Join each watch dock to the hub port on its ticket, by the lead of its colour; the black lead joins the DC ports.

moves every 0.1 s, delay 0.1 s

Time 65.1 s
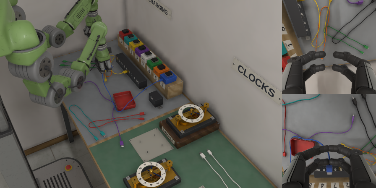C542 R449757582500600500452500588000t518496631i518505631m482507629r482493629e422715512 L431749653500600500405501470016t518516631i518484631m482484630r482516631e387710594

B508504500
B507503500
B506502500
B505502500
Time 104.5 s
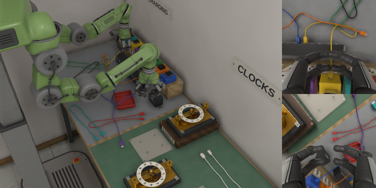C542 R507755530499600501401499510021t518482631i518518631m482518630r482482630e441711494 L472765641493599491452504588000t519504631i518496631m482498629r482513629e415711601

L502501501
L501500501
L501498501
L503497502
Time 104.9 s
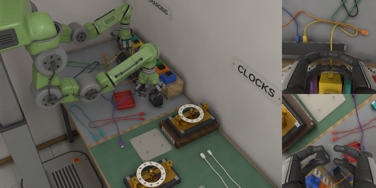C542 R507755530499600501401499510021t518482631i518518631m482518630r482482630e441711494 L473766641493599491452505588000t519504631i518496631m482498629r482513629e415711601

L505496503
L506496504
L507496504i500535463m500531468r500468473
L506495503
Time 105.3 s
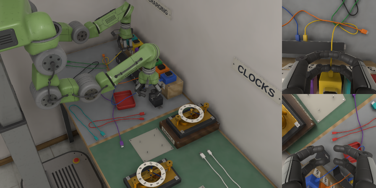C542 R507755530499600501401499510021t518482631i518518631m482518630r482482630e442711494 L474765642492599490452505587000t519504631i518496631m482498630r482513629e417709603

L507495504
Lt499476478m500531467
hold
hold
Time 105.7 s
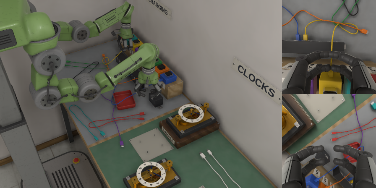C542 R506755530500600501401500510021t518482631i518518631m482518630r482482630e442711494 L474765642492599490451505587000t519504631i518496631m482498630r482513629e418709603

L508495505
L509495506
hold
L510494506
Lr500468472
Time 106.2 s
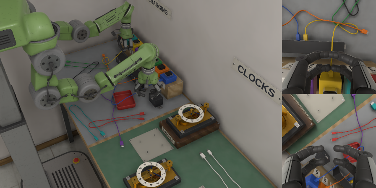C542 R506754530500600501401500510021t518482631i518518631m482518630r482482630e442711494 L474765642492599490451505587000t518504631i518496631m482498630r482513630e418709603

hold
hold
L504497503500501499500t500479480i500532468m500528471r500470475
L499498500500500500500t500491491i500517485m500513487r500481488
L498499500t500507498i500495496m500492498r500498498
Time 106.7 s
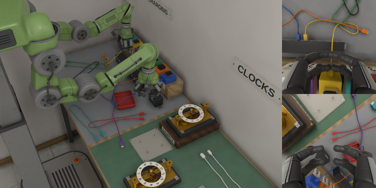C542 R507755530499600501401499510021t518482631i518518631m482518630r482482630e442711494 L474765642493599490451505587000t519505631i518496631m482498630r482513630e417709603

L498499501t500513500i500486499m500484500r500505501
Lm500482501r500507502
L498496498m500484502r500508503
L495490496m500494501r500504501
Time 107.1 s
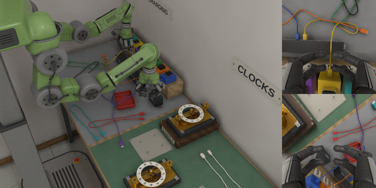C542 R507755530499600501401499510021t518482631i518518631m482518630r482482630e442711494 L474765642492599490451505587017t518517630i518483630m482482630r482518631e417710603

L492481495500499500500t500501500m500500501r500501500
L489469496500496500500r500499499
L484464498500491500500m500502500r500499500
L473481504500476502500
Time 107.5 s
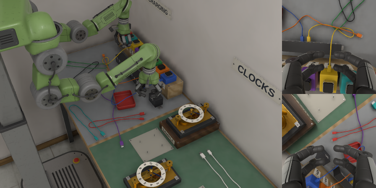C542 R507755530499600501401499510021t518482631i518518631m482518630r482482630e441711494 L470754641494599490445505584020t518518630i518482630m482481631r482519630e413707601

L462504511500460503500
L458519515499453503500
L459525517499452502500
L461528518499453502500
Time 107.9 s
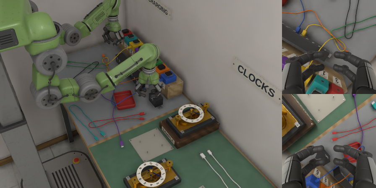C542 R507755530499600501401499510021t518482631i518518631m482518630r482482630e442711494 L453759647498599487406503534020t518518630i518482630m482481631r482518631e402716602

L463531517498455503500
L470534514498464502500
L479536510500475501500
L489530505500487501500
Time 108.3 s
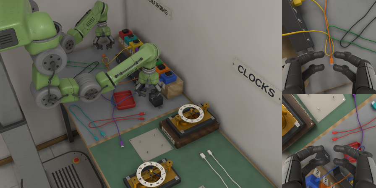C542 R507755530499600501401499510021t518482631i518518631m482518630r482482630e442711494 L441774654503599485402500481020t518518630i518482630m482481631r482518631e394727602

L496520501500495500500
L499510499
L499503498501500500500
hold
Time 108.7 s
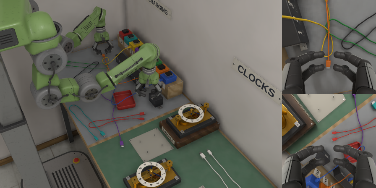C542 R507755530499600501401499510021t518482631i518518631m482518630r482482630e442711494 L440780654504599485403500476020t518518630i518482630m482481631r482518631e393729602

hold
hold
L500503499t500498500i500502500m500503500r500498500
L500508499499499500500t500495498i500508497m500508496r500491496
L500513499499498500500t500499500i500502500m500502500r500498500
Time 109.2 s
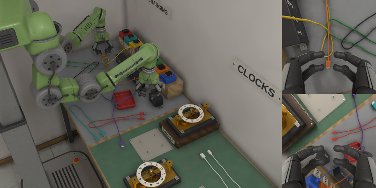C542 R507755530499600501401499510021t518482631i518518631m482518630r482482630e442711494 L440781654504599485403500476018t518517630i518483630m482483630r482518631e393729602

L500517499499497499500t500495497i500509496m500509496r500491495
L501518498499497499500t500501501i500498502m500498502r500503502
L501515499499498499500
L500510498499499500500
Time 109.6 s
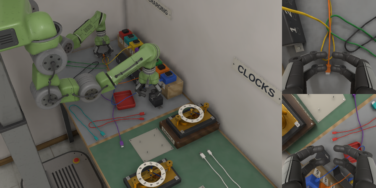C542 R507755530499600501401499510021t518482631i518518631m482518630r482482630e442711494 L441788654505598483404500472010t518514629i518488629m482488629r482512629e393729602

L499506499499499500500m500496502
L499506498
Li500499500m500494505
Lm500493506
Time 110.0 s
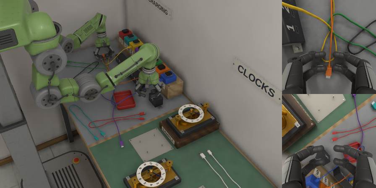C542 R507755530499600501401499510021t518482631i518518631m482518630r482482630e442711494 L441790654506598482404500471015t518516630i518485631m482488626r482516631e393729602

Lm500492507
Lm500491508
Lm500490509
L498502498
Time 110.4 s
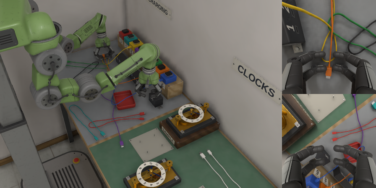C542 R507755530499600501401499510021t518482631i518518631m482518630r482482630e442711494 L441790654506598483404500471015t518516630i518484631m482488626r482516631e393729602

L498493498m500489510
L498483498m500489509
L499476499m500495503
L499475499m500504496
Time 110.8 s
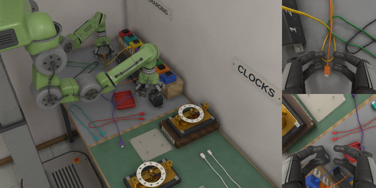C542 R507755531499600501401499510021t518482631i518518631m482518630r482482630e442711494 L441785654505598482404500471016t518516630i518484631m482477636r482516631e393729602

L499484499m500507495
hold
Lm500503498
L500499499
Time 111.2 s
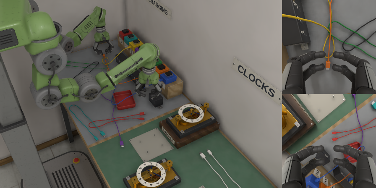C542 R507755530499600501401499510021t518482631i518518631m482518630r482482630e442711494 L441780654505598482404500471016t518516630i518484631m482483632r482516631e393728603

hold
hold
L499503499501498500500
L500508498502497500500
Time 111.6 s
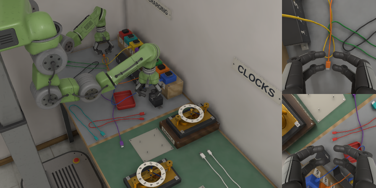C542 R507755530499600501401499510021t518482631i518518631m482518630r482482630e442711494 L441780654505598482404500471016t518516630i518484631m482484631r482516631e393728603

L501513498502496500500
L502517499502494501500
L501518499502495501500
L501516499502497500500
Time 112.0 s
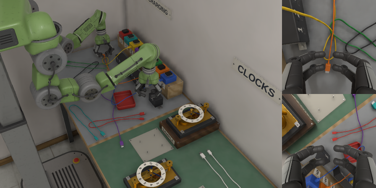C542 R507755530499600501401499510021t518482631i518518631m482518630r482482630e442711494 L442787654505599485407499464016t518516630i518484631m482484631r482516631e393730601

L500511499
L499506499
hold
L499500499
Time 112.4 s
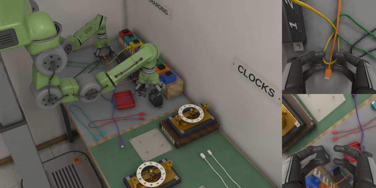C542 R507755530499600501401499510021t518482631i518518631m482518630r482482630e442711494 L442791654506599486407500463016t518516630i518484631m482484631r482516631e392730600

hold
L499500499
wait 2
Lt500496500i500505500m500505500r500495500
L498500500
Lt500496500i500505500m500505500r500495500
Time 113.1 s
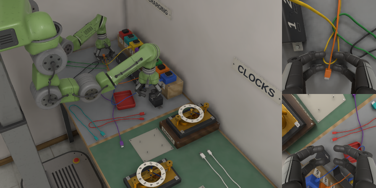C542 R507755530499600501401499510021t518482631i518518631m482518630r482482630e442711494 L442791654506599486407500463010t518513630i518487631m482487630r482513630e392731600

Lt500497500i500505500m500505500r500495500
Lt500497500i500505500m500505500r500495500
Lt500497500i500505500m500505500r500495500
Lt500496500i500505500m500500501r500501500
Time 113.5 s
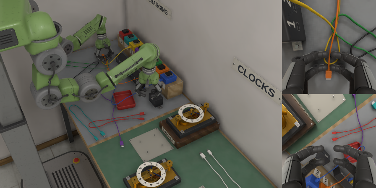C542 R507755530499600501401499510021t518482631i518518631m482518630r482482630e442711494 L441791654506599486407500463001t519510631i518492631m482491631r482509631e392731600

Lt500496500i500506500r500501500
Lt500495500m500499500
Lt500495499i500507499
Lt500490492i500516488m500514491r500486491
Lt500481483i500528474m500527479r500473479
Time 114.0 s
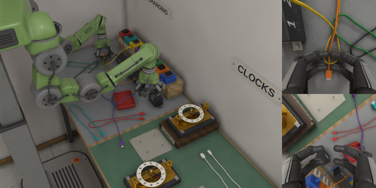C542 R507755530499600501401499510021t518482631i518518631m482518630r482482630e442711494 L441791654506599486407500463000t519508633i518494633m482490631r482510630e392731600

L500500499t500475476i500535461m500534468r500466469
L500498499t500476478i500535463m500532470
L499490497t500479481i500532468m500530474r500470474
L499479494t499482486i500529475m500525480r500476481
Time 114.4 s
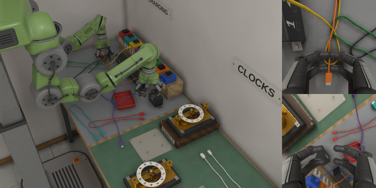C542 R507755530499600501401499510021t518482631i518518631m482518630r482482630e442711494 L441791654506599486407500463000t519505629i518496630m482495628r482504628e392731600

L500467488501503500500t499485489i500525480m500521484r500480484
L501458483503507501500t500487491i500522484m500518487r500483488
L505453476507515503500t500484488i500526479m500521483r500479484
L510450471510522503500t500481485i500529474m500524479r500476480
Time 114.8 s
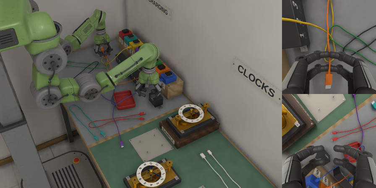C542 R507755530499600501401499510021t518482631i518518631m482518630r482482630e442711494 L442776649504599490405501470000t518506630i518495632m482495629r482505629e392731595

L513451468512526503500t500479483i500531470m500527476r500474477
L514453468513528502500t500476478i500534463m500531470r500470471
L514453467513529500500
L515454465512528499500
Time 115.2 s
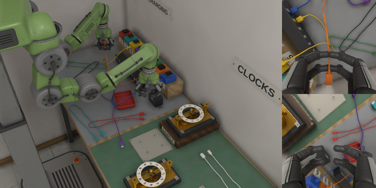C542 R507755530499600501401499510021t518482631i518518631m482518630r482482630e442711494 L447756636501600508400500508000t518505630i518495632m482495629r482505629e392724585

L517456464511526498500t500477479i500535464
L520458464509525497500
L522460462507523497500
L522462461506521497500
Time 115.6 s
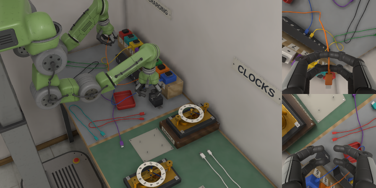C542 R507755530499600501401499510021t518482631i518518631m482518630r482482630e442711494 L455737621511597522411500545000t519505630i518495632m482495629r482505629e391717577

L523463460505520496500
L524464459504520496500
L524464459504519496500
L524465461504519496500
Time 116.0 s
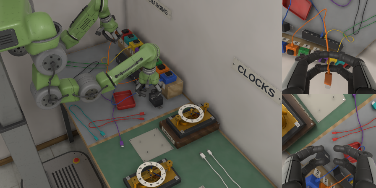C542 R507755530499600501401499510021t518482631i518518631m482518630r482482630e442711494 L466721604523594525428499570000t519505630i518495632m482495629r482505629e394709572

L522468464503517495500t500477480i500534465m500530472r500471473
L518472469502515496500
L513479477501511497500
Re501501500 L509486485500508497500t500479483i500532470m500527476r500473477e502488496
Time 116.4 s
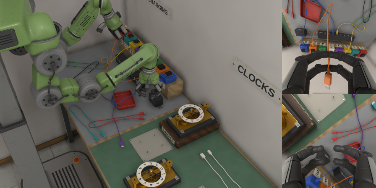C542 R507755530499600501401499510021t518482631i518518631m482518630r482482630e442711494 L475708589534592522447499585000t519505630i518495632m482495629r482505629e399703569

L504492492500504498500t500481485i500530473m500525479r500476480
Lt500484488i500526479m500521484r500480485
Lt500488492i500521485m500516490r500485490
hold
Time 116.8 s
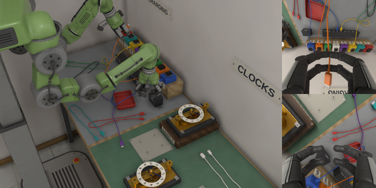C542 R507755530499600501401499510021t518482631i518518631m482518630r482482630e442711494 L477705586536591521451500587000t519506631i518495632m482495629r482505629e398701568

hold
Lt500487491i500521484m500516489
hold
hold
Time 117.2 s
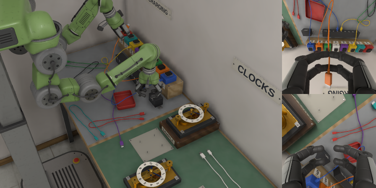C542 R507755530499600501401499510021t518482631i518518631m482518630r482482630e442711494 L477705586537591521451500587000t519506631i518495633m482495630r482505629e398701568

L499500500
hold
hold
hold
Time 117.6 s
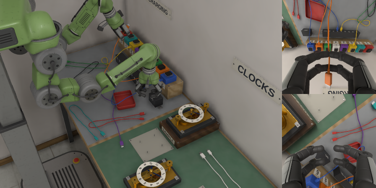C542 R507755530499600501401499510021t518482631i518518631m482518630r482482630e442711494 L477706586536591521451500587000t519506631i518495633m482495630r482505629e398701568

L498499500
hold
B495494500
B486483500
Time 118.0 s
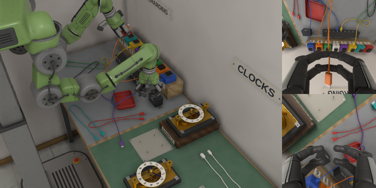C542 R507755530499600501401499510021t518482631i518518631m482518630r482482630e441711493 L477706586537591521451500587000t519506631i518495633m482495630r482505629e398701567

B475471501
B468463501
B465459500
B466461500
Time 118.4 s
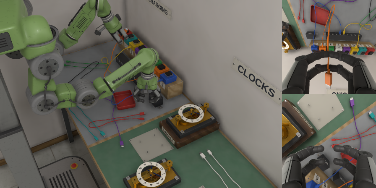C542 R504755514499600500400499510021t518482631i518518631m482518630r482482630e437711474 L474706570537591520451500587000t519506631i518495633m482495630r482505629e393701548

B472468501
B482479501
B493491500
hold
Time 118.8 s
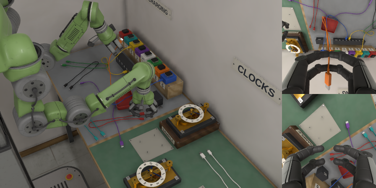C542 R500754496499600502400499510021t518482631i518518631m482518630r482482630e435711461 L470705552537591521451499587000t519506631i518495633m482495630r482505629e391701536

hold
hold
hold
hold
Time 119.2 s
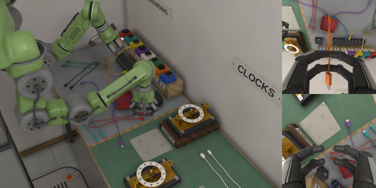C542 R501755500499600500400499510021t518482631i518518631m482518630r482482630e435711462 L471706556536591520451500587000t519506631i518495633m482495630r482505629e391701536

hold
hold
hold
hold
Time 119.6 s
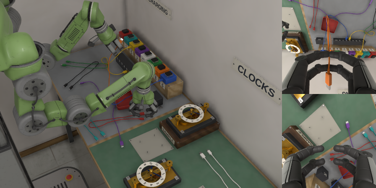C542 R500755498499600501400499510021t518482631i518518631m482518630r482482630e435711462 L470705553536591521451500587000t519506631i518495633m482495630r482505629e391701536

hold
hold
hold
hold
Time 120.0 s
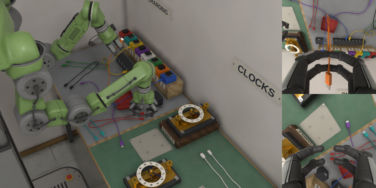C542 R500755498499600501400499510021t518482631i518518631m482518630r482482630e435711462 L470706554536591521451500587000t519506631i518495633m482495630r482505629e391701536

hold
hold
L497507501499500502500
L493516502498499504500
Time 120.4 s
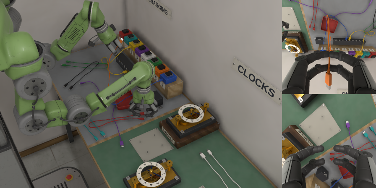C542 R500755498499600501400499510021t518482631i518518631m482518630r482482630e435711462 L470706554536591521451500587000t519506631i518495633m482495630r482505629e391701536

L489527503496499506500
L487536504495499508500
L485545506494498511500
L484549507493497512500e492511504
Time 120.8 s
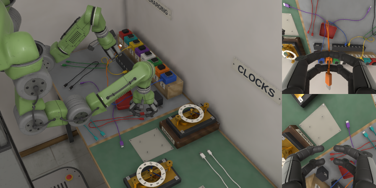C542 R500755498499600501400499510021t518482631i518518631m482518630r482482630e435711462 L466719555526595515449500586000t519506631i518495633m482495630r482505629e388706537

L484550509493497511500e492510504
Re501501500 L484550511493497511500e491506505
L484549515493496510500e495508506
L485547520494494508500t500486490i500523482m500518487r500483488e497511507
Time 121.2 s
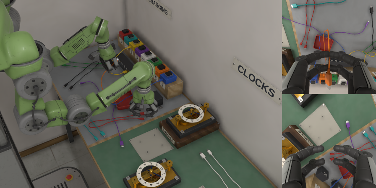C542 R501755498499600501400499510021t518482631i518518631m482518630r482482630e435711462 L459741560508600506445500584000t519506631i518495633m482495630r482505629e384710540

Re501500501 L487544526495492506500e500515509
L488541532497490505500
L489538537498489503500t500484488i500526478m500521484r500479485
L491535539498488502500t500481485i500529474m500524480r500476481
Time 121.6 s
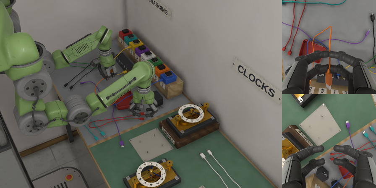C542 R500755498499600501400499510021t518482631i518518631m482518630r482482630e435711462 L453761572498600499435500576000t519506631i518495633m482495630r482505629e385716544

L491534540499487501500t500479483i500531470m500526476r500474477
L492535538500488501500t500477480i500534465m500529472r500472473
L494537530500491500500t500476478i500536462m500531469r500469470
L496537520500494500500
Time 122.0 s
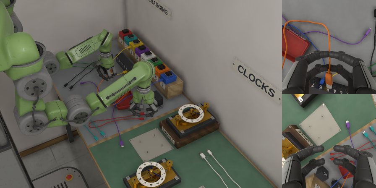C542 R500755498499600501400499510021t518482631i518518631m482518630r482482630e435711462 L450777588496600496423500563000t519505631i518495632m482495630r482505629e387722551

L497530510
L499521503501499499500
L499514500
L499509499t499479482i500533468m500528474r500472475
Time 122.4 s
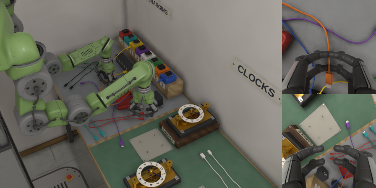C542 R500755498499600501400499510021t518482631i518518631m482518630r482482630e435711462 L450789592496600495420500560000t519505630i518495632m482495630r482505629e388725552

L500505499t499482486i500529475m500524480r500476481
L500503500t499485489i500525480m500520485r500480486
Lt500487491i500521484m500516489r500484489
L499500499
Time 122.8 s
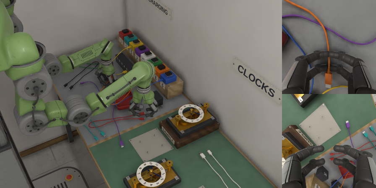C542 R500755498499600501400499510021t518482631i518518631m482518630r482482630e435711462 L450791593497600496420500560000t519506631i518495633m482495630r482505629e388725552

hold
hold
hold
Li500522483
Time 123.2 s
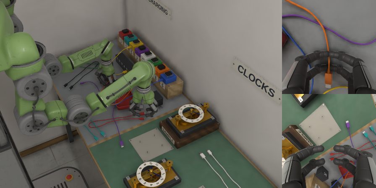C542 R500755498499600501400499510021t518482631i518518631m482518630r482482630e435711462 L450791592497600496420500560000t519506631i518495633m482495630r482505629e388726552

hold
hold
hold
hold
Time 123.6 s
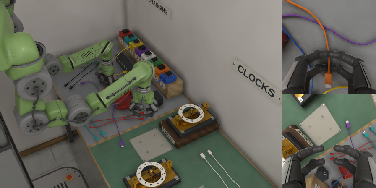C542 R500755498499600501400499510021t518482631i518518631m482518630r482482630e435711462 L450791592497600496420500560000t519506631i518495633m482495630r482505629e388726552

hold
Lt499492493i500515487m500511492r500490492
L500500499498500502500t499502497i500501494m500499497r500501498
L500499500496500504500t500510500i500490498m500490501r500510501
